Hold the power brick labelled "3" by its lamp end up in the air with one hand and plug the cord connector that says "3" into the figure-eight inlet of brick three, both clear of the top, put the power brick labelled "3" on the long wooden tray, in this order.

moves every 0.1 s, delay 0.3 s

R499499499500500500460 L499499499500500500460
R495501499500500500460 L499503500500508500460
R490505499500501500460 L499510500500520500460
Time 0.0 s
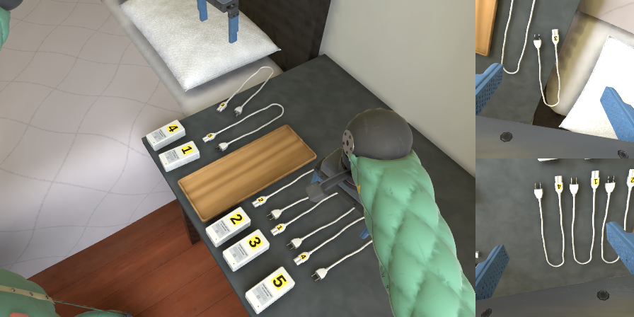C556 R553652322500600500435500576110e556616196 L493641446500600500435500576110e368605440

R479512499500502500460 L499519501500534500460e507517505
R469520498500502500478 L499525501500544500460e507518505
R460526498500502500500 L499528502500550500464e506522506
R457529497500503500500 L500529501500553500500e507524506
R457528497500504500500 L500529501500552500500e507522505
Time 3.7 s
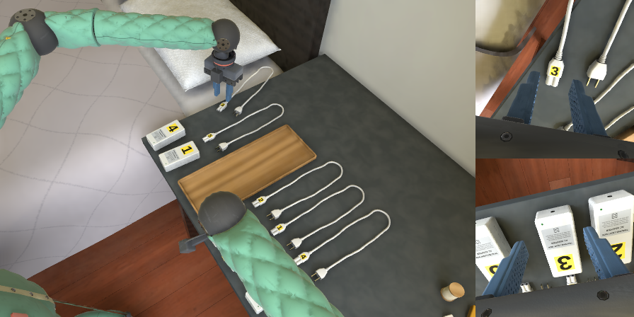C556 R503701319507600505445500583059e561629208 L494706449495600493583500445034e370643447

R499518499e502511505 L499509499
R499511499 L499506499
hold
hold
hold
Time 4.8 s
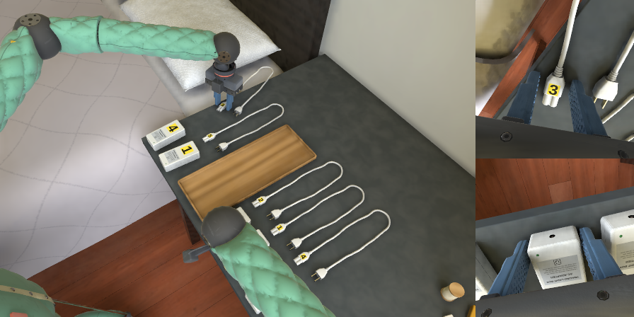C556 R503715319506600505445499583050e562636210 L495715449495600493584500445033e371646447

R499499500500500500490
hold
hold
R500499499
hold
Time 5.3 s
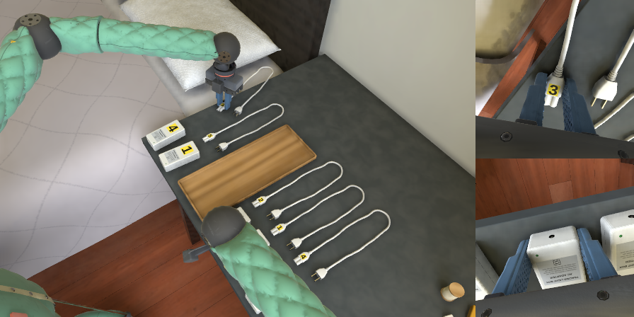C556 R503715319506600505445500583050e562636211 L495715449495600493584500446019e371646447

hold
hold
hold
L499497499
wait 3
R499491499 L500490499
R499480500 L500479499
R500464502 L499463499
R501453507e497478503 L499451498e506483498
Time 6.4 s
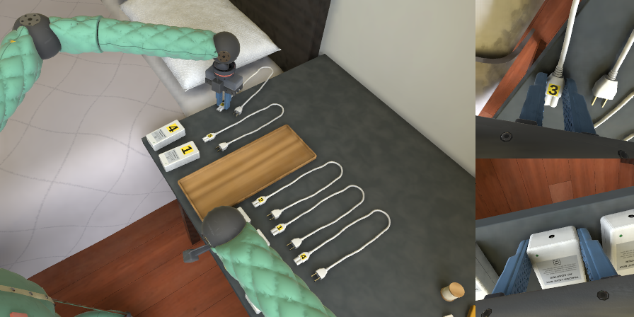C556 R503715319506600505445500583050e562636211 L495715449495600493584500446019e371646447

R505454521500498499500e497477517 L500443498e507479498
R508462537500496499500e498482532 L502442497e510477497
R510473547500495500500e499489541 L507447493e516480495
R511478552501494500500e498492544 L515449486500501500500e524481493
R512480553501494499500e497494545 L525460474500504500500e534486492
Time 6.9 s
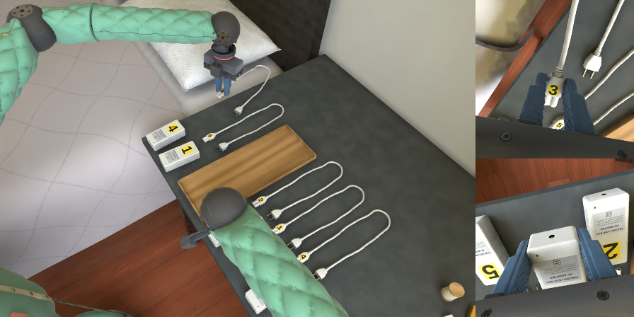C556 R503698323507600505444500583050e561627212 L495696449496600493584500446019e370639447

R511480551501494499500e496495545 L533474466500507500500e542490489
R511479551501494499500e495495545 L538487461500508500500e548495487
R511480551501494499500e493496544 L539497460500507500500e549500486
R510481551501495499500e492498545 L540502459500507500500e550503484
R506484548501495499500e491499543 L539503460500507500500e549504483
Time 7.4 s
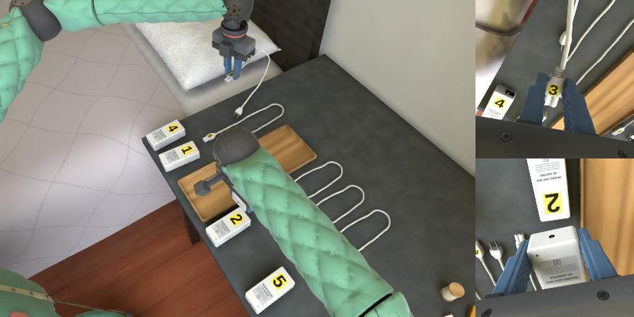C556 R509687349506600505436500577050e560621233 L504675440495600493581500441019e380629444

R500488541e491500540 L537501460500506499500e547504482
R494492534e491502536 L534501461500505499500e544505482
R491496526501500500500e493504530 L527500464500504499500e539505483
R492497519e494504523 L520499469
R495498510 L513499475
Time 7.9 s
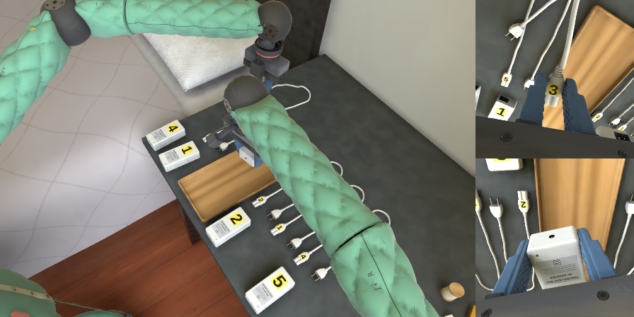C556 R513679374506600505429500571050e555618253 L524676420493600493573500432019e401627436

L509499480
L505498488
hold
hold
hold
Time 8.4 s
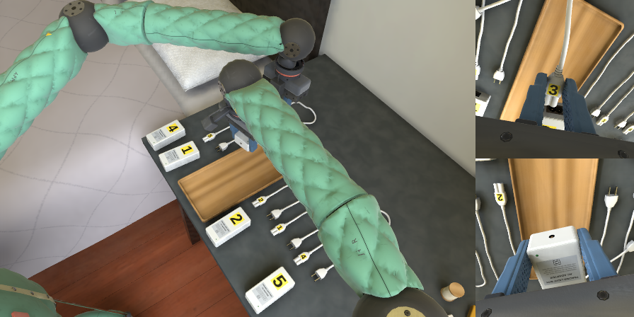C556 R510679383506600506429500571050e553617262 L534676406494600493571500429019e413627431

hold
R499498499 L499499499
R498498499
hold
hold
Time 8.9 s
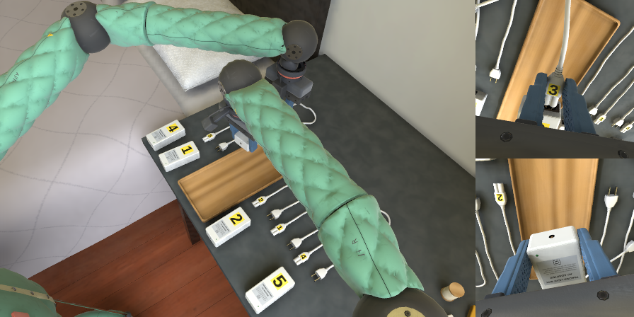C556 R510679383506600506429500571050e553617262 L535676404494600493571499429019e413627431

hold
hold
hold
hold
hold
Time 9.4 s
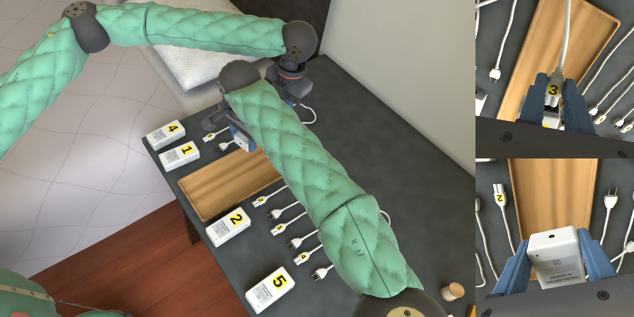C556 R510679383506600506429500571050e553617262 L535676404494600493571499429019e413628431

hold
hold
hold
hold
hold
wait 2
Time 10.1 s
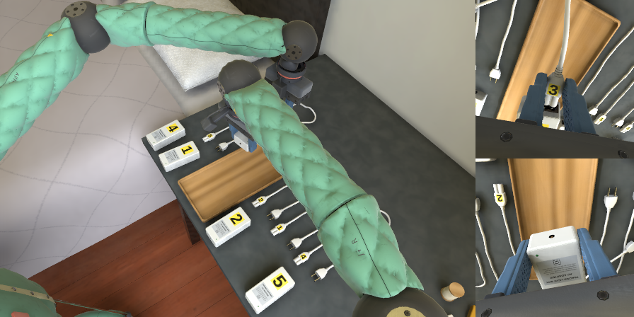C556 R510679383506600506429500571050e553617262 L535676404494600493571500429019e413628431

hold
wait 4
L499499499504499501500
L499499498507499502500
L498499496507500502500
L497498496504500501500
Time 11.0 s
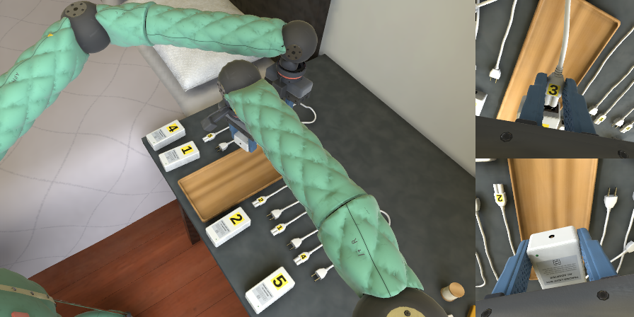C556 R510679383506600506429500571050e553617262 L535676404494600493571500429019e413628431

L496498496
L496498496
L496499496
L496498496
L497498497
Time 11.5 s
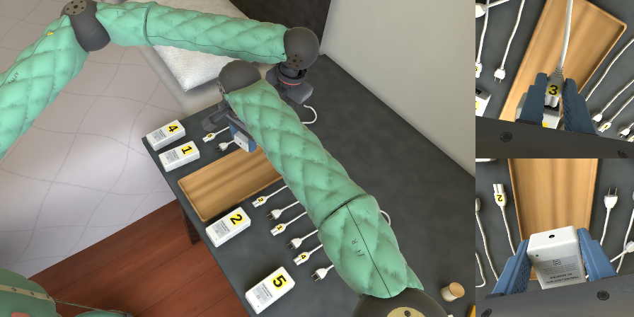C556 R510679383506600506429500571050e553617262 L534677403492600501571507430019e414625430

hold
hold
R500498499 L496498496499500501500
L494499493e503503499
L492499492499500501500e503502499
L491498491499500501500
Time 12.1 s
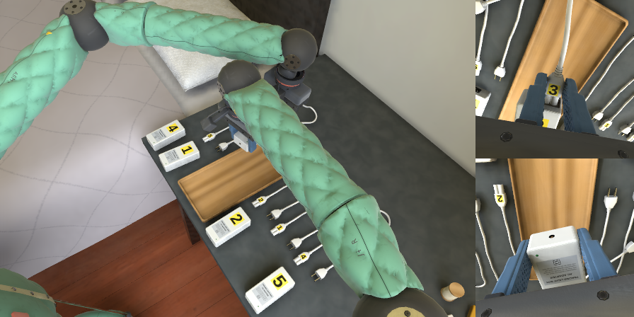C556 R510679383506600506429500571050e553617262 L533677402492600501571507430019e414625430

L491498491498500502500
R503498502501500499500 L491498490
R504498502 L493499491
L495499493498500502500
hold
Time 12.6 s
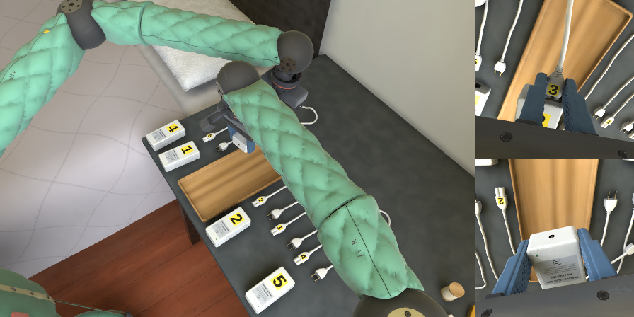C556 R509679382505600506429500571050e553617262 L531677400492600501572507431019e412625431

L497498495
L499498498499500501500
L501498500500500500500
L503498502501500499500
L504498503502500499500
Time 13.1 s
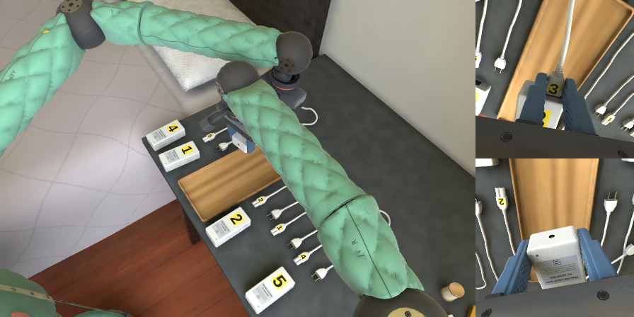C556 R509679382505600505429500570050e553617262 L530677399491600500572506431019e412625431

L503498503
L501499502501500499500
hold
hold
L501498501501500499526
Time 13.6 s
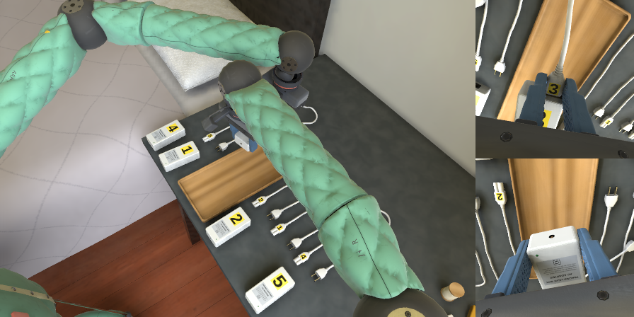C556 R511679383506600506429500570050e553617262 L531676400492600501572507431019e413625430

hold
hold
hold
hold
hold
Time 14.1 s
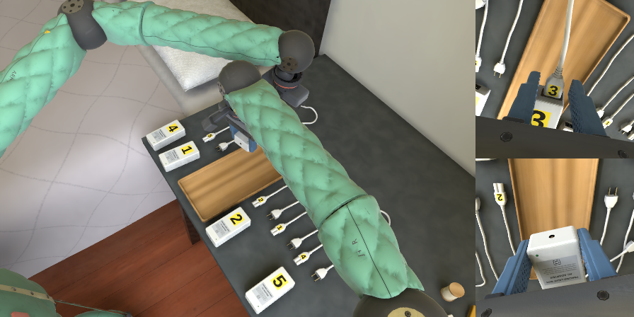C556 R510679383506600506429500570050e553617262 L531676401492600501572507431033e413625430

R499503500 L501493501
R499510499 L503486504
R499520499 L505476510e508494494
R500529499 L503469517e507490494
R500537499 L495469525e497491499
R499542499 L485474532e490495504
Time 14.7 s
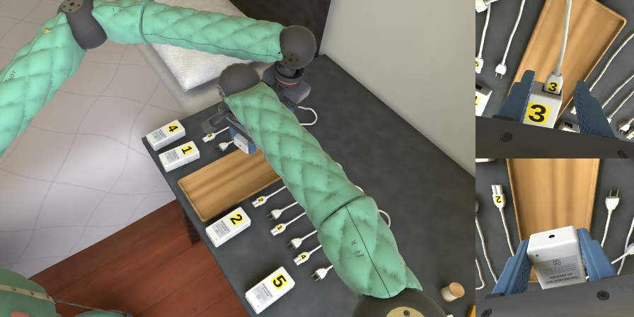C556 R510682383506600506429500571050e553618262 L533673402493600502572507431045e413624430

R499543500 L478479536e484499508
R499540500 L476481536e484499508
R499531499500500500500 L477481535e485499507
R499521499 L479483532e487501506
R500513499 L483485525e492502504
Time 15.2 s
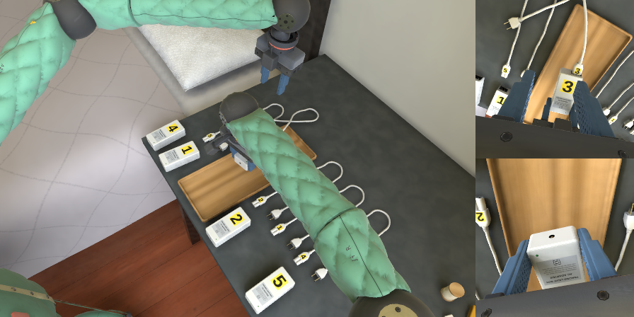C556 R510703383506600506429500571050e555628264 L527660417493600502572506431045e407618432

R500507499 L489490516e498504502
R500506498 L495495507e504503499
R500504499
R500503499 L500498498
hold
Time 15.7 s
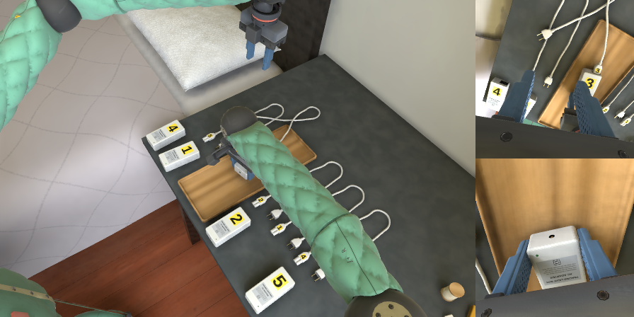C556 R510712383506600506429500571050e555634265 L519654430493600502572506431045e398616435

hold
hold
R499499499 L500499499
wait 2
R500499499 L500498498
hold
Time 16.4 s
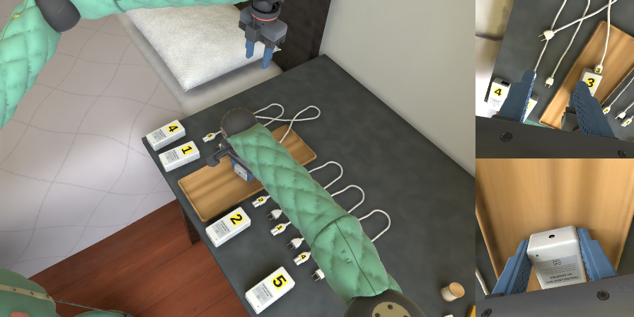C556 R510714383506600506429500571050e555635265 L519654431493600502572507431045e397616435

hold
hold
R500500499500500500514
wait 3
R500495499
R499490499
R499481499
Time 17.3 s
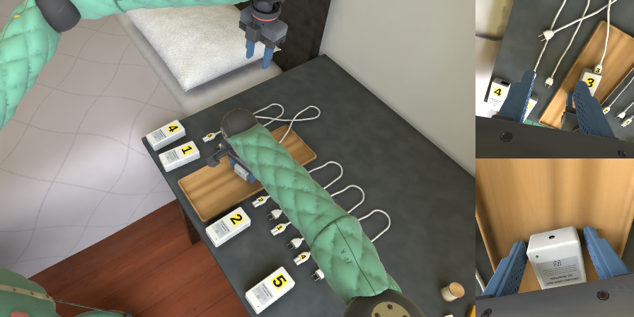C556 R510714383505600506429500571064e555635265 L519654431493600502572507431045e397616435

R500471499
R500461499
R500456498e497482500
R500455499e497481499
R500457499e497483499
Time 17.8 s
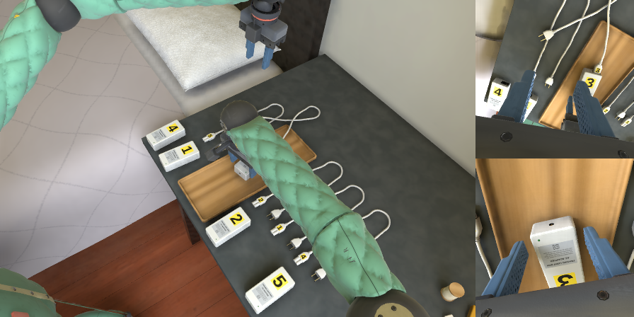C556 R510706383506600506429500571064e555632264 L519654431493600502572507431045e397616435

R499467499
R500476499
R499487499
R500494499
hold
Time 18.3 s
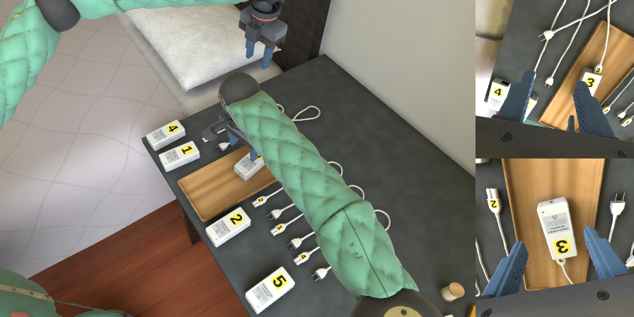C556 R510686383506600506429500571064e554621262 L519654431493600502572507431045e397616435

hold
hold
hold
hold
hold
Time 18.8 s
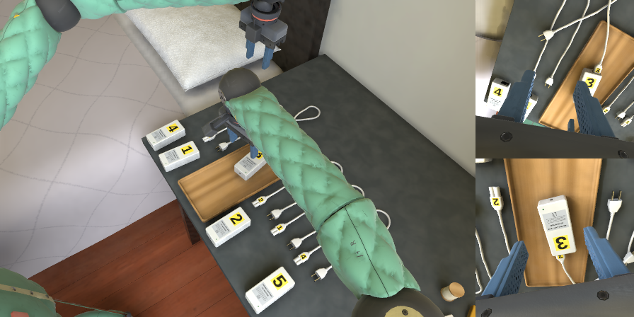C556 R510684383505600506429500571064e553620262 L519654431493600502572507431045e397616435

hold
hold
hold
hold
hold
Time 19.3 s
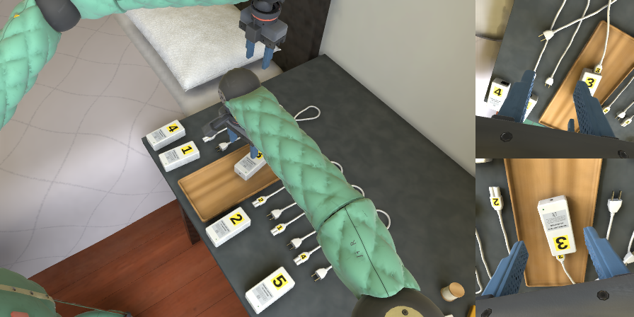C556 R510684383505600506429500571064e553620262 L519654431493600502572507431045e397616435

done
